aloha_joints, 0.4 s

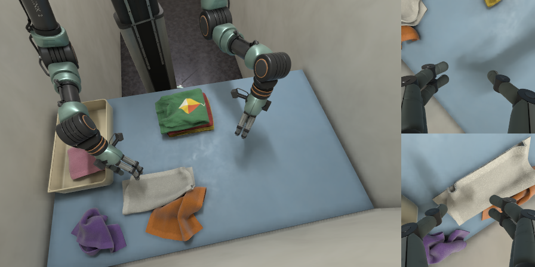R joints -1 16 100 24 -73 -49, 513 -281 93, 43 16 -89, 54 75 39, 65, tips 0 -41 146, 12 41 147, -12 40 146. L joints 18 -5 92 9 -98 -52, 556 154 153, 20 -24 -95, -54 78 -31, 61, tips 0 39 146, 12 -38 147, -12 -38 147. Torso joints 801. Base. Camera 749 -115 760, -36 18 -92, 44 90 0
[0.322, -0.080, 1.599, 0.161, -1.705, -0.905, 0.48, 0.000, 0.039, 0.146, 0.012, -0.038, 0.147, -0.012, -0.038, 0.147, -0.016, 0.275, 1.751, 0.419, -1.275, -0.858, 0.51, 0.000, -0.041, 0.146, 0.012, 0.041, 0.147, -0.012, 0.040, 0.146, 0.801, 0.000, 0.000, 0.000]

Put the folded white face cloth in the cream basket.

[0.324, -0.078, 1.595, 0.163, -1.703, -0.904, 0.48, 0.000, 0.040, 0.145, 0.012, -0.038, 0.147, -0.012, -0.039, 0.146, 0.066, 0.207, 1.678, 0.347, -1.353, -0.935, 0.51, 0.000, -0.042, 0.145, 0.012, 0.041, 0.147, -0.012, 0.040, 0.147, 0.801, 0.000, 0.000, 0.001]
